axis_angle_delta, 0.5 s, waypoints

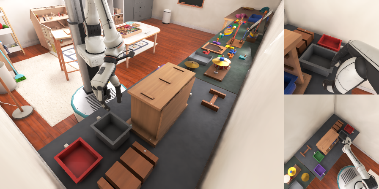R 740 -198 117, 35 10 -93, 25 -97 0, 29, tips 21 31 176, 22 102 178, 9 62 105, -14 57 94, -30 55 83. Base. Camera 1220 -413 632, -58 48 -66, 59 81 6

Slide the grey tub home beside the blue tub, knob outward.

position: -1.4 -8.7 -0.6; rotation: -0.06 0.90 0.43 1.4; gripper: 2.8; thumb: 0.0 0.0 0.0; index: 0.0 0.0 0.0; middle: 0.0 0.1 0.0; ring: 0.0 0.1 -0.1; little: 0.0 0.1 0.2
base: 0.0 0.0 0.0
